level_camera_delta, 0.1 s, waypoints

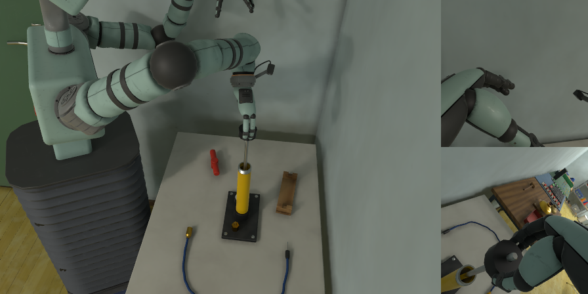R 73 681 785, 0 100 0, 4 0 -100, 41, tips 12 11 104, 18 65 105, 3 64 105. L 41 499 1102, 16 59 -79, -98 18 -7, 81, tips 13 10 103, 18 -89 104, 3 -90 105. Base. Camera 1799, 0 69 73, 100 0 0

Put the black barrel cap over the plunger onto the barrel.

R500501500500500500485t501520496i499487498m501494499 L500500500500500501500t500500500 B500500500
